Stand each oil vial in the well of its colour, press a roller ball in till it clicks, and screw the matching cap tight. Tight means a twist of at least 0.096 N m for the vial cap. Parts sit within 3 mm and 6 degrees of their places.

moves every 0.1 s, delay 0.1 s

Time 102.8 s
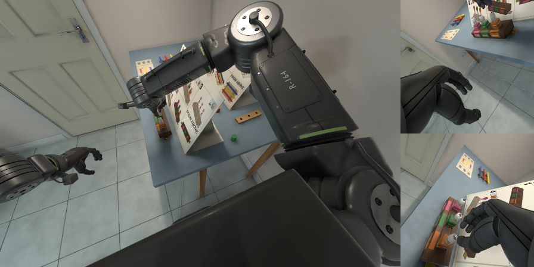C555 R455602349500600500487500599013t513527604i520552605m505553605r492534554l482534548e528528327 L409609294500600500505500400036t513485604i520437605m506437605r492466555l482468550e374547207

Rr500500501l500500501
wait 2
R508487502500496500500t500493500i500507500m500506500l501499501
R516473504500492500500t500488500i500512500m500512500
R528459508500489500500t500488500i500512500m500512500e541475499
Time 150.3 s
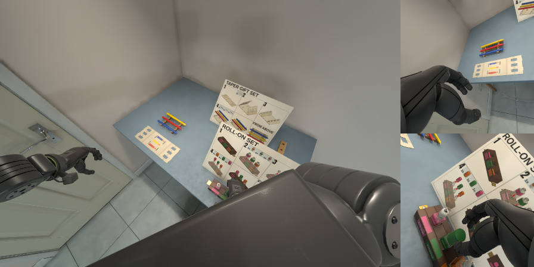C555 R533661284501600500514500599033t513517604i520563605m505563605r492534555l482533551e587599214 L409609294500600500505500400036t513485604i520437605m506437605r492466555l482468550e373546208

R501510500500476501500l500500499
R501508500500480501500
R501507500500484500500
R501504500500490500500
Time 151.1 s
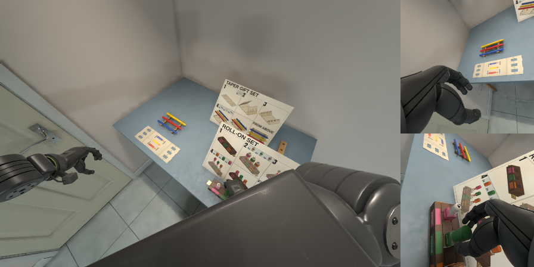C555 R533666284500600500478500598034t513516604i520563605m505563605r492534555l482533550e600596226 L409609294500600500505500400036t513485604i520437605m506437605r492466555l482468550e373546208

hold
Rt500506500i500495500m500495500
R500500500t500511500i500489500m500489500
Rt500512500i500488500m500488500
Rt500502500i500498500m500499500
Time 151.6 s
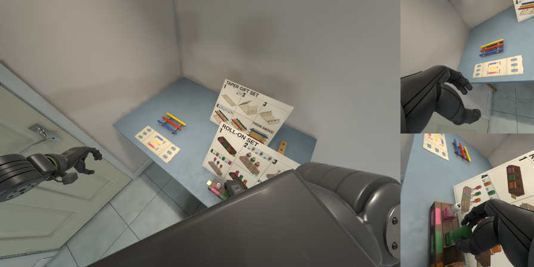C555 R533666284500600500478500598020t513523605i520556606m505556605r492534555l482533550e600595226 L409609294500600500505500400036t513485604i520437605m506437605r492466555l482468550e373546208

Rt501510497i499497499m500497498r500500499l500500499
Rt502520492i499493497m500493496r500500497l501500498
Rt503525490i499489496m499489495
R501500499500502500500t502522491l501500498
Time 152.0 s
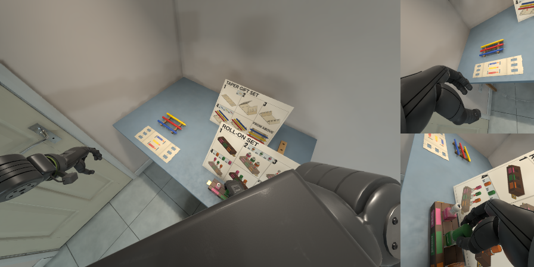C555 R533666284500600500478500598016t513526604i520555605m505555605r492534553l482533548e600596226 L409609294500600500505500400036t513485604i520437605m506437605r492466555l482468550e373546208

R501500499500516500500t502522492i498486496m499487495r500500498l501500498
R501499499500532500500r500500498e459514463
R500499499500545500500t502522491r500500498l500500498
R500500499500550500500r500500498l500500498e439522466
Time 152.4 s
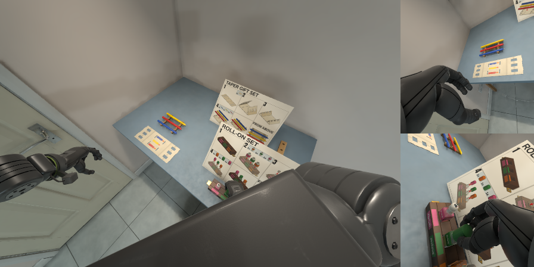C555 R533666284500600500498500600015t511526604i521553605m504554605r492534551l483533546e595597221 L408609294500600500505500400036t513485604i520437605m506437605r492466555l482468550e373546207

R500500499500551500500t506523491i497489496r500500498
R501500500500549500500t510524491r500501498l500501498
R501500500500536500500
Rt516524491i498492497m500486494r500501498
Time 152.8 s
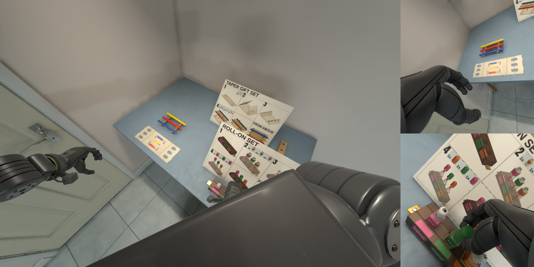C555 R533666284499600500551500586014t504527603i520552605m504554605r492534549l482533544e575604210 L409609294500600500505500400036t513485604i520437605m506437605r492466555l482468550e374546208

hold
Rt517523491i498490496m500488495r500501499l500501499
Rt518524491
hold
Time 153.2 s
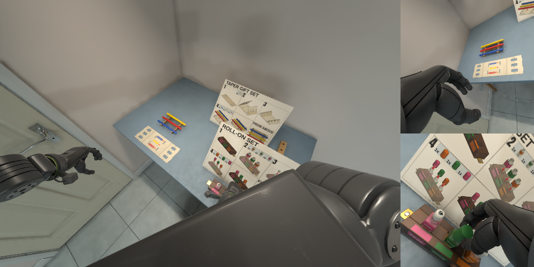C555 R533666284500600500560500580013t504527603i521552605m505554605r492535547l482534543e567605208 L409609294500600500505500400036t513485604i520437605m506437605r492466555l482468550e373546208

Rt510512497i498494499m500494498
Rt499500500i500499500m500499500l500499500
Rt500499500i500501500m500501500
Rt500498500i500502500m500501500r500499500
Rt502498500i500503500m500502500
Rt501498500i500503500m500503500
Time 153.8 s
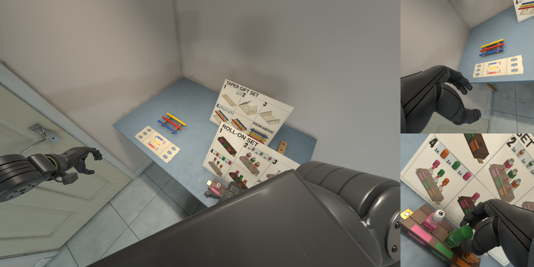C555 R533666284500600500560500580018t503524603i521554605m505556605r492535547l482534543e567606208 L409609294500600500505500400036t513485604i520437605m506437605r492466555l482468550e373546208

R501493500t505490501i500508500m500508500r500500502l501500503
R501483500t506491501i499508500m500508500r500499505
R501474500t507493501m500505500r500500504l500499505e493494491
R501470500r500500503e490492488
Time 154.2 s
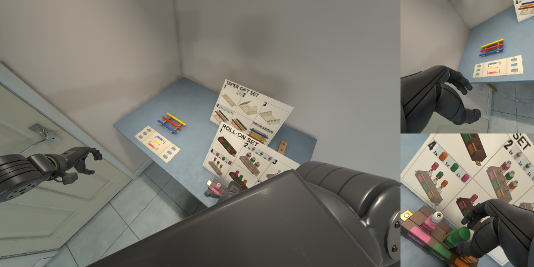C555 R533663284500600500560500580034t508516604i520562605m505563605r492534550l482534545e567605207 L409609294500600500505500400036t513485604i520437605m506437605r492466555l482468550e373546208

R502475499t503499500r500500502
R502485499l500500501
Rt501500500r500500502l501500501
Rl501500501
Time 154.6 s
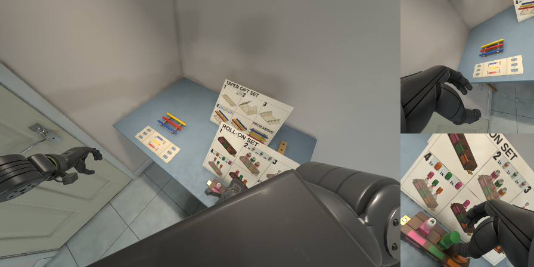C555 R533655284500600500560500580036t512515604i520564605m505564605r492534553l482533548e565603204 L409609294500600500505500400036t513485604i520437605m506437605r492466555l482468550e373546208

Rr500500502l500500502
Rl500500501
R500499500500499500500t500498500i500502500m500502500
R499497501500495500500
R498494503501490501500
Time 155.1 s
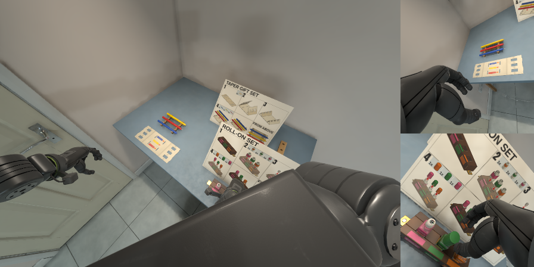C555 R533655284500600500560500580037t512515604i520564605m505564606r492534555l482533550e565603204 L409609294500600500505500400036t513485604i520437605m506437605r492466555l482468550e373546208

R496493507502484502500
R493494512503480503500
R490496516503478504500
R488497519504477505500
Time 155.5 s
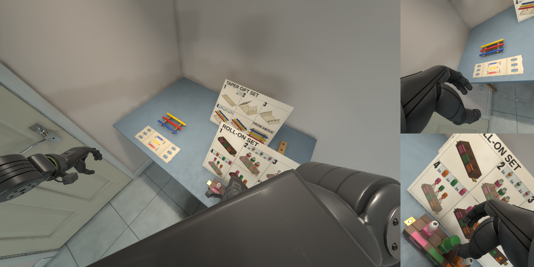C555 R532653286498600502548499588040t512513604i520565605m505566606r492534555l482533550e570603206 L409609294500600500505500400036t513485604i520437605m506437605r492466555l482468550e373546208

R487498521504476506500
R488498523503476506500e535507535
R489497525503476506500e536507541
R490495526502476506500
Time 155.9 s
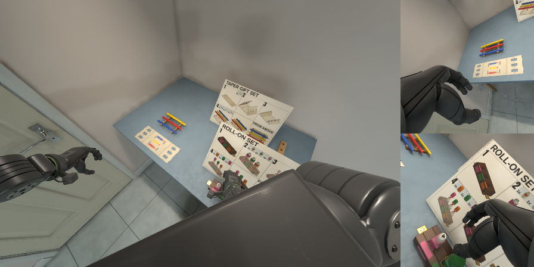C555 R527653293492600504523498597040t512513604i520565605m505566606r492534555l482533550e580605214 L409609294500600500505500400036t513485604i520437605m506437605r492466555l482468550e373546208

R492493527501476505500
R493490528501476505500
R496487530501475503500
R498484530501475502500
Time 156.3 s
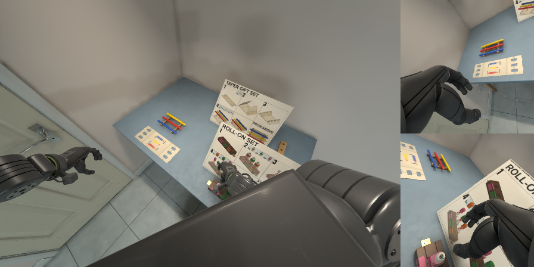C555 R523651301486599503496497600040t512513604i520565605m505566606r492534555l482533550e591607229 L409609294500600500505500400036t513485604i520437605m506437605r492466555l482468550e373546208

R501480531501475500500
R504476531500476499500
R508470531501476497500
R513466531501476495500
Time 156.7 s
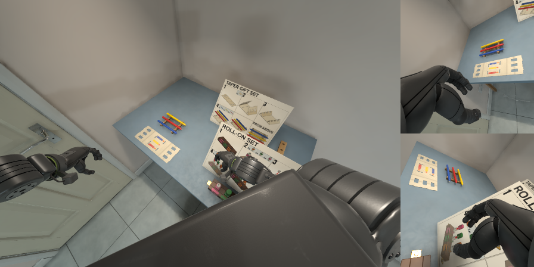C555 R523645311485599499469496595040t512513604i520565605m505566606r492534555l482533550e602603249 L409609294500600500505500400036t513485604i520437605m506437605r492466555l482468550e373546207

R517463530503477493500
R520460529503477492500e530434558
R522458528504478492500
R524457527505478491500
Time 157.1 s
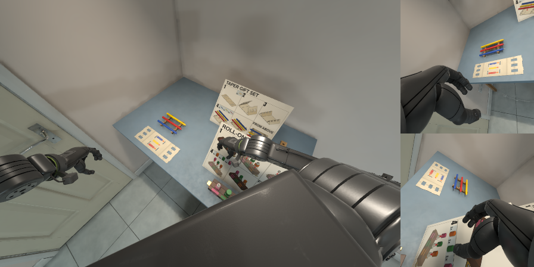C555 R528634321492600498445497583040t512513604i520565605m505566606r492534555l482533550e612587269 L408609294500600500505500400036t513485604i520437605m506437605r492466555l482468550e373546207

R525458526506478491500e514446518
R527458526507478491500
R530460525508478491500
R534463525508478492500
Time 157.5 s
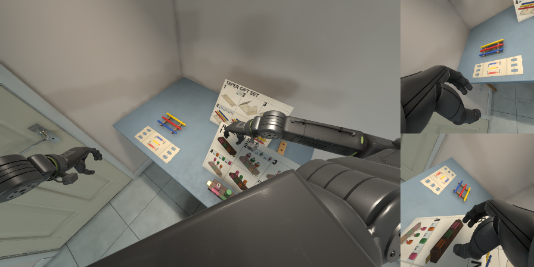C555 R536620330502600504425499566040t512513604i520565605m505566606r492534555l482533550e618568277 L409609294500600500505500400036t513485604i520437605m506437605r492466555l482468550e373546207

R537469524508478492500
R539477525508478493500
R541492525506477495500e500509492
R541509524503477497500e499509496
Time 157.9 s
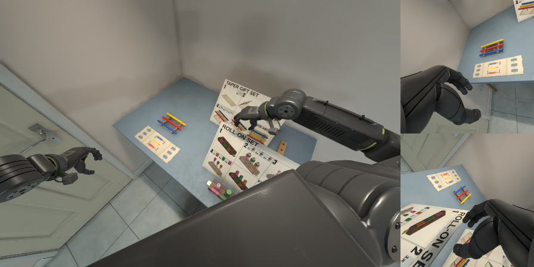C555 R548610339509599514411501546040t512513604i520565605m505566606r492534555l482533550e619568273 L409609294500600500505500400036t513485604i520437605m506437605r492466555l482468550e373546207

R538531521500478499500
R533548517496480501500
R526561513494482502500
R520566510493484502500
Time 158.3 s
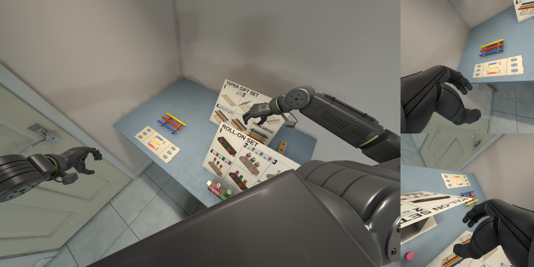C555 R560617347506598517403502522040t512513604i520565605m505566606r492534555l482533550e619570274 L408609294500600500505500400036t513485604i520437605m506437605r492466555l482468550e373546207

R516566507493487501500
R515565505493489500500
R513565503494490500500
R508567502494489501500
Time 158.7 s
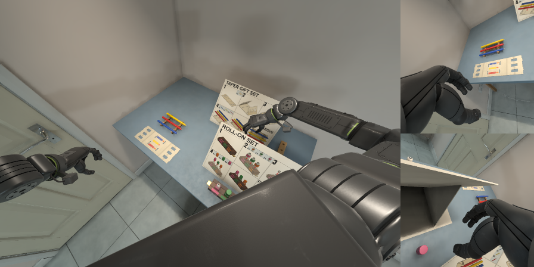C555 R565639349502600508400501506040t512513604i520565605m505566606r492534555l482533550e616568284 L409609294500600500505500400036t513485604i520437605m506437605r492466555l482468550e373546207

R503568500495488501500
R500567500496488500500e461553517
R499559499497489499500
R499547499498491499500
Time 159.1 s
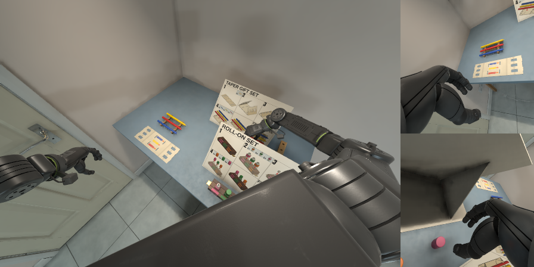C555 R568661350499600502400499493040t512513604i520565605m505566606r492534555l482533550e605587288 L408609294500600500505500400036t513485604i520437605m506437605r492466555l482468550e373546207

R499530498499494499500
R499515498
hold
R500501498
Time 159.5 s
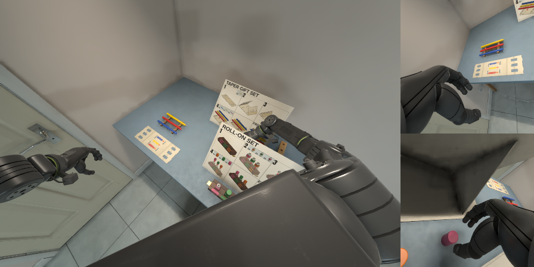C555 R568673350499600500401499485040t512513604i520565605m505566606r492534555l482533550e597595292 L409609294500600500505500400036t513485604i520437605m506437605r492466555l482468550e373546207

hold
hold
hold
hold
R500499498
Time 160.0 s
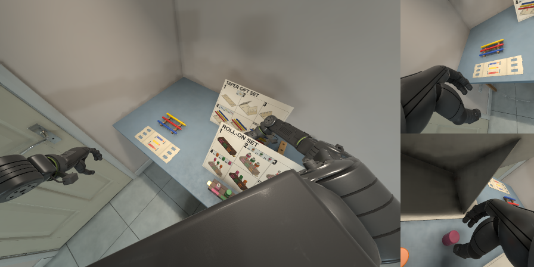C555 R568674350500600500401500485040t512513604i520565605m505566606r492534555l482533550e597595292 L409609294500600500505500400036t513485604i520437605m506437605r492466555l482468550e373546207

hold
R499499498
hold
hold
R500499499
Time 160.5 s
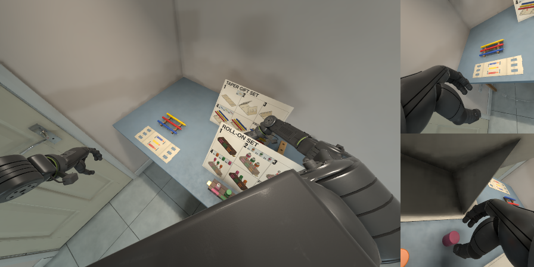C555 R567674350500600500401500485040t512513604i520565605m505566606r492534555l482533550e597595292 L409609294500600500505500400036t513485604i520437605m506437605r492466555l482468550e373546207

hold
R501502499t501501500i500499500m500499500
R502511498t501507499i500497500m500496499
R502520497t500502500i500499500m500498500
R501525497t500504500i500498500m500498500
R501522498t501512498i499493499m500494499r500500498l500500499
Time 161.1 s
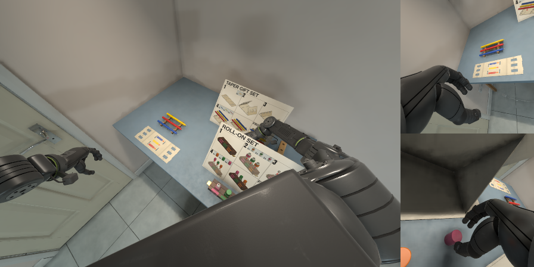C555 R568676349500600500401500485034t513517604i520564605m505563605r492534555l482533550e595596292 L409609294500600500505500400036t513485604i520437605m506437605r492466555l482468550e373546207

R500514499t500501500i500499500m500499500r499500500l501500500
Rt500497500l500500501
Rr500500501l500500501
Ri500501500
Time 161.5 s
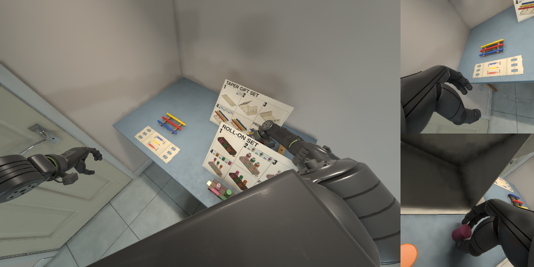C555 R568682349500600500401500485029t513520604i520561605m505561605r491534555l482533550e591599294 L409609294500600500505500400036t513485604i520437605m506437605r492466555l482468550e373546207

hold
Rt500501500i500499500m500498500
R500500499t500504500i500496500m500495500
hold
Rt500504500i500495500m500495500
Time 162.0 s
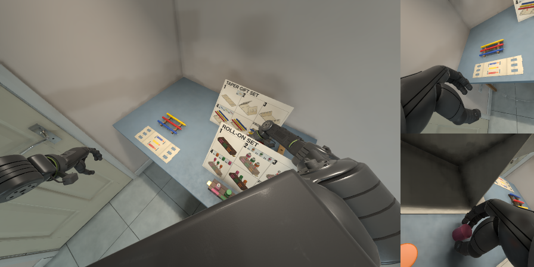C555 R568682349500600500401500485028t513519604i520560605m505559605r492534555l482533550e591599294 L409609294500600500505500400036t513485604i520437605m506437605r492466555l482468550e373546207

Rt500503500i500496500m500495500
Rt500503500i500496500m500495500
Rt500503500i500495500m500495500
Rt500498500i500495500m500495500
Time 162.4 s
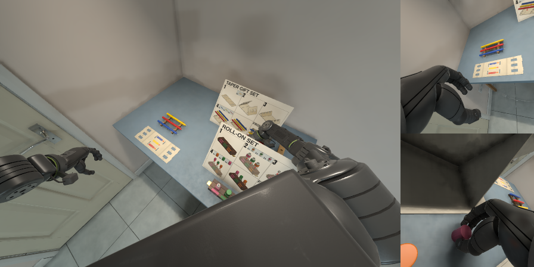C555 R568683349500600500401500485020t513522604i520555605m505554606r492534555l482533550e591599294 L409609294500600500505500400036t513485604i520437605m506437605r492466555l482468550e373546207

Rt500501500i500499500m500499499
R501498499t500508498i500498499m500498498r500500499l500500499
R501495499t501515497i499497499m500496498r500500497l501500498
R501492499t501516496i499495498m500494498
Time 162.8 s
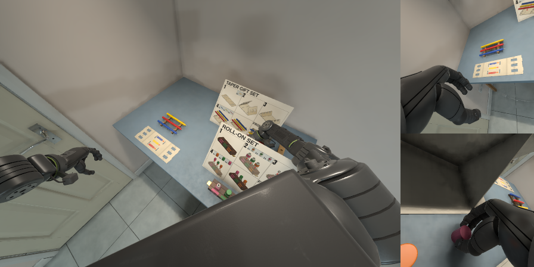C555 R568682349500600500401500485018t513522604i520554605m505553605r492534555l482533550e591599294 L409609294500600500505500400036t513485604i520437605m506437605r492466555l482468550e373546207

R500490499t501514496i499494498l501500498
R500487499t501514496i499491497m500491496r500500498l501500498
R500485498m500491497r500500498
R500487498r500500498l500500498
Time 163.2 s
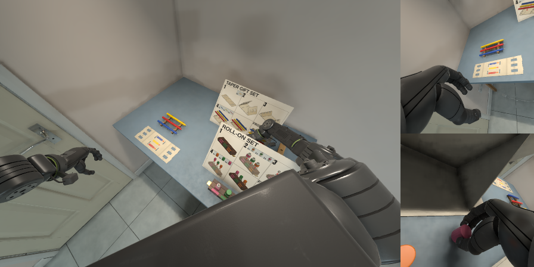C555 R568679349500600500401500485017t513524604i520554605m506552605r492534552l483533547e593598293 L409609294500600500505500400036t513485604i520437605m506437605r492466555l482468550e373546207

hold
Ri498493498r500500498l500500498
hold
R500499499
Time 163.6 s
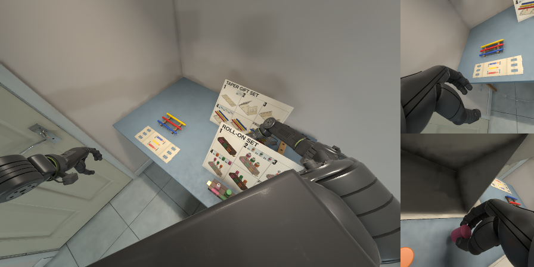C555 R568677349500600500401500485017t513524604i520554605m506552606r492534550l483533545e596596292 L409609294500600500505500400036t513485604i520437605m506437605r492466555l482468550e373546207

Ri499492498r499501498l500501499
R500494499
R500482499500499500500
R499466500501498500500
R497450501r500501499l500501499
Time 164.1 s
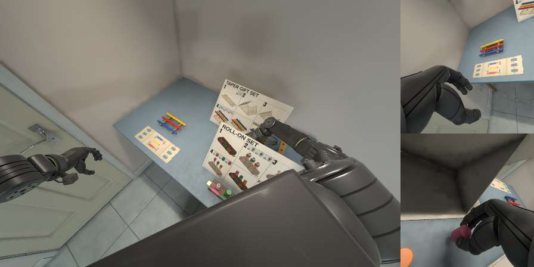C555 R568675349500600500401500485017t513524604i520554605m506552606r491534548l482534544e597596291 L409609294500600500505500400036t513485604i520437605m506437605r492466555l482468550e373546207

R495440502501497500500e527464499
R492434503500497500500e524462502
R488431504500496500500
R484431506500496500500
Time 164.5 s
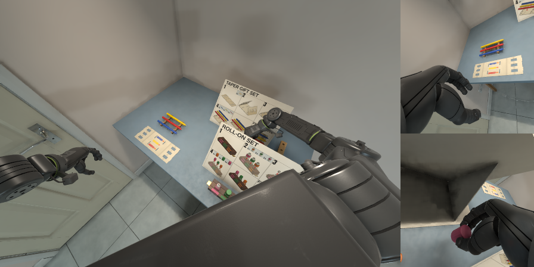C555 R567658350501600501402501482017t513524604i520553605m506552606r492535547l482535543e605585291 L409609294500600500505500400036t513485604i520437605m506437605r492466555l482468550e373546207

R481432507500496500500e510465510
R477433507500496500500e505467515
R473435507500495500500e502469515
R468437505501494500500e497475518
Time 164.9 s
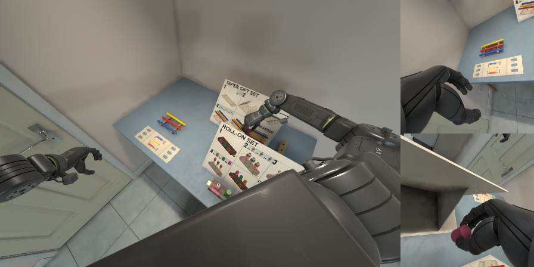C555 R561635353502600502403502478017t513524604i520553605m506552606r492535547l482535543e609573293 L409609294500600500505500400036t513485604i520437605m506437605r492466555l482468550e373546207

R463441502501492500500e493481519
R457446495501491501500e491485519
R453456485500489501500e490489518
R451471471499487502500e492491514
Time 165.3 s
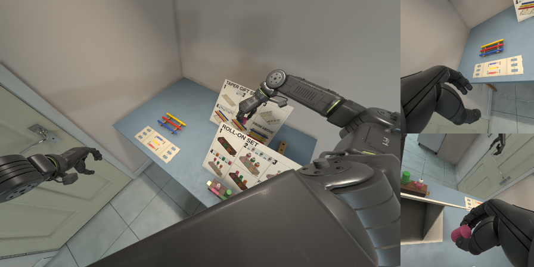C555 R550616354502600503405503470017t513524604i520553605m506552606r492535547l482535543e608566299 L409609294500600500505500400036t513485604i520437605m506437605r492466555l482468550e373546207

R454488459498486502500
R460505449498487502500
R466518444498488502500
R473529442498490501500
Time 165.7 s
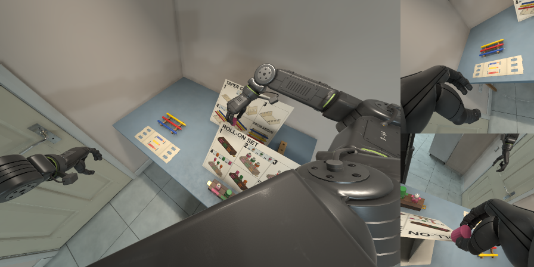C555 R535610343500600502410501456017t513524604i520553605m506552606r492535547l482535543e606564302 L409609294500600500505500400036t513485604i520437605m506437605r492466555l482468550e373546207

R478535442498491501500
R483540443498493501500
R486542444499494501500
R489545445499495501500
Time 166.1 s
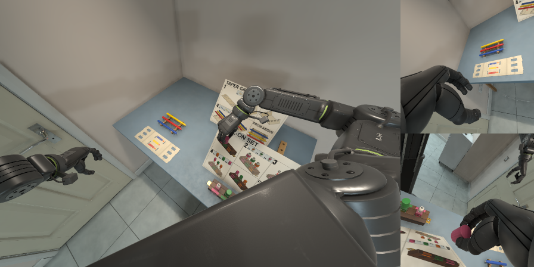C555 R526620325500600501415500447017t513524604i520553605m506552606r492535547l482535543e607566301 L409609294500600500505500400036t513485604i520437605m506437605r492466555l482468550e373546207

R491546447499495501500
R492548448500496500500
R494549451500496500500
R495550454500496500500
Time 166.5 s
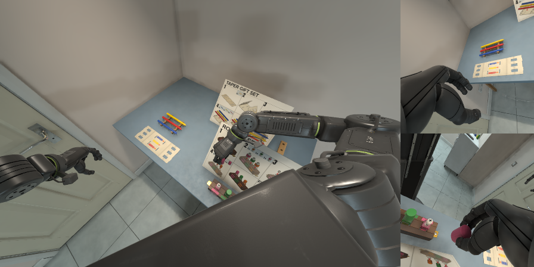C555 R523635308500600500418500442016t513524604i520553605m506552606r492535547l482535543e607572298 L409609294500600500505500400036t513485604i520437605m506437605r492466555l482468550e373546207

R497549461500496500500
R498544470500496500500
R499534481500489500500
R500520490501472500500
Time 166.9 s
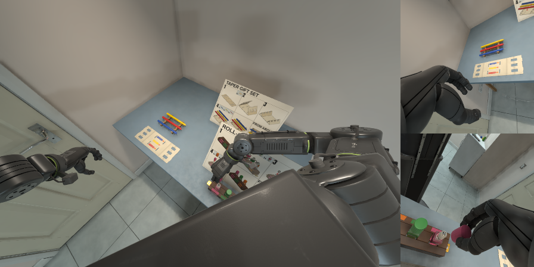C555 R521651295500600500421500439016t513524604i520553605m506552606r492535547l482535543e605580296 L409609294500600500505500400036t513485604i520437605m506437605r492466555l482468550e373546207

R500509496501455500500e472521519
R500502498500443500500e464518528
R499499500500438500500e456508539
R499498500500437500500e451496547
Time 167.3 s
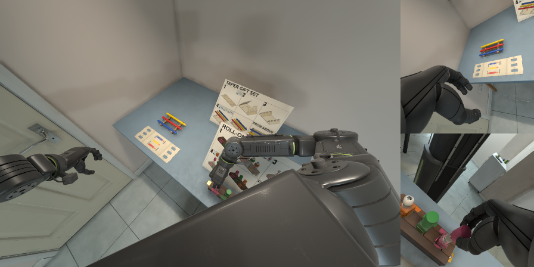C555 R521657292499600501451500413016t513524604i520553605m506552606r492535547l482535543e598587300 L409609294500600500505500400036t513485604i520437605m506437605r492466555l482468550e373546207

R500498500500437500500e445485552
R501499500500437499500e440478552
R502499501500437499500e434471550
R502498501501437499500e427465546
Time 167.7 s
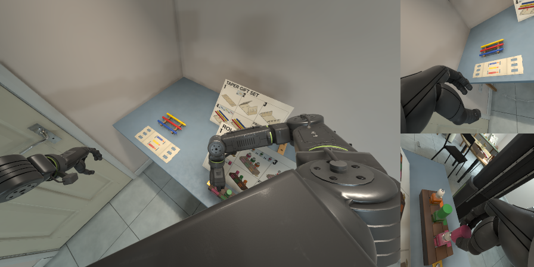C555 R521657292498600500519500402016t513524604i520553605m506552606r492535547l482535543e582585315 L409609294500600500505500400036t513485604i520437605m506437605r492466555l482468550e373546207

R503498502501444499500e430464537
R503498502501462498500
hold
hold
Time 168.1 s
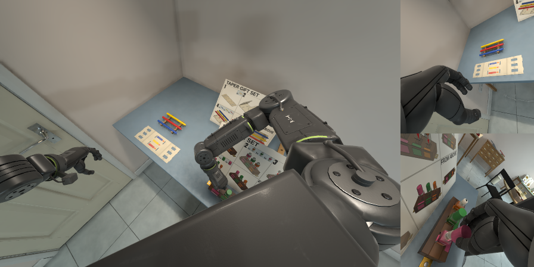C555 R521657292498600500573501432016t513524604i520553605m506552606r492535547l482535543e561574327 L409609294500600500505500400036t513485604i520437605m506437605r492466555l482468550e374546207

hold
hold
hold
hold
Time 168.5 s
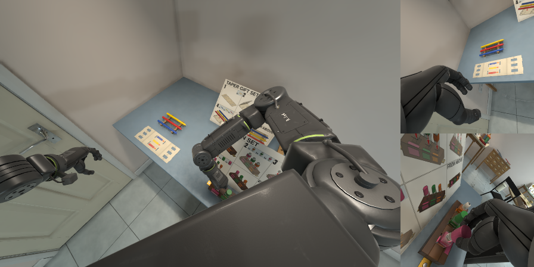C555 R521656292500600500577500436016t513524604i520553605m506552606r492535547l482535543e558573328 L409609294500600500505500400036t513485604i520437605m506437605r492466555l482468550e373546207

R502504497e497499501
R504509496e494499501
R504513496e492500501
R503514497e491501501
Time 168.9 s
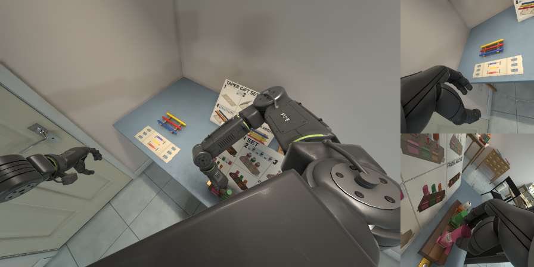C555 R522657292500600500577500436016t513524604i520553605m506552606r492535547l482535543e558573328 L409609294500600500505500400036t513485604i520437605m506437605r492466555l482468550e374546207

R502513499
R501512499
R501510500
R501509499
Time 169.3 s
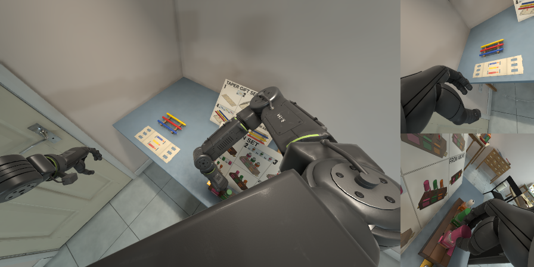C555 R522662291500600500577500436016t513524604i520553605m506552606r492535547l482535543e555574328 L409609294500600500505500400036t513485604i520437605m506437605r492466555l482468550e373546207

hold
R501503499
hold
hold
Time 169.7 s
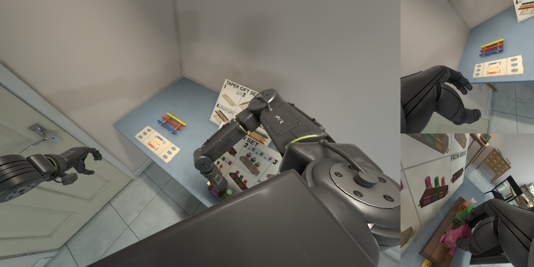C555 R522664291500600500577500436016t513524604i520553605m506552606r492535547l482535543e555575328 L409609294500600500505500400036t513485604i520437605m506437605r492466555l482468550e373546207

R500501500500523500500t502516495m499491496r500501500
R500501500500546500500t502517495m499490496
R500501500500564500500e554500488
R501502500500571501500
